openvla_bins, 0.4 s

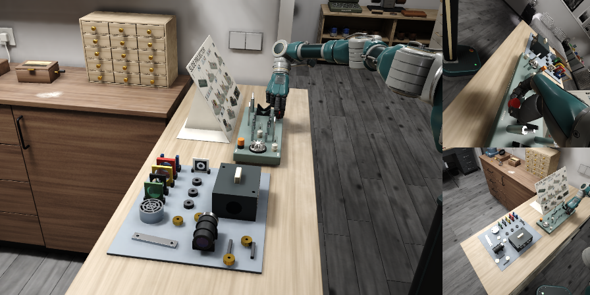R 214 -127 1516, -3 87 49, -23 47 -85, 17, tips 15 30 125, 23 60 125, 6 64 125, -10 43 56, -22 42 51. Base. Camera 695, 2 -87 -49

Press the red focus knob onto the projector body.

128 128 129 128 128 128 6 128 128 128 128 128 128 128 128 128 128 128 128 128 128 128 128 128 128
